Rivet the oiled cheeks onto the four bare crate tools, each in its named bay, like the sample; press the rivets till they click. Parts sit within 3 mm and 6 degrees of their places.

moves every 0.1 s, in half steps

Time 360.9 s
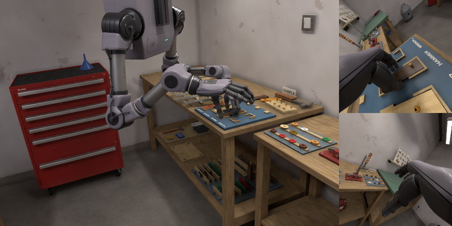C521 R550580466556583491579444473096t515488623i526605624m505606625r484606622l460602603e444598510 L574638605501600501460500591042t515482625i523424625m505426625r488457556l472460551e496587668

L514446511500476500500i500501500m500499500r500502506l501502505
L525454519500468500500r500503507l500502506
L533466524500462500500r500502506l500501505
L535480523500462500500r500501504
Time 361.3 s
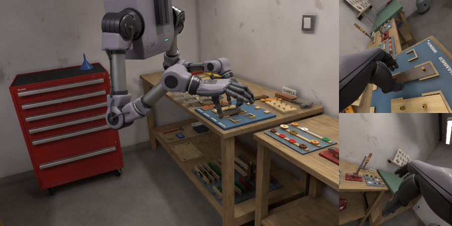C521 R550580467556583491579444473096t515488623i526605624m505606625r484606622l460602603e444598510 L579630609501600501439500579042t515482625i523425625m505425625r489460564l473462558e498584674

L536490525500462500500r500500503l500500502
L537494527500462500500
L538496529499462498500l500500501
L539498526499462498500
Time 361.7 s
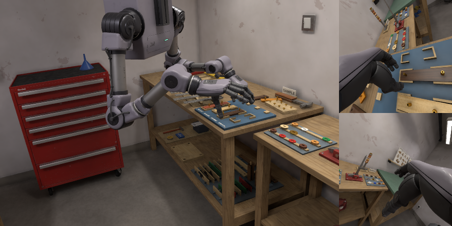C521 R550580466556583491579444473096t515488623i526605624m505606625r484606622l460602603e444598510 L587629615501600500420500560042t515482625i523425625m505425625r489460566l473462559e500583675

L539500526500462500500
L539500526502462499500
L537500527502464499500
L537500527500462500500
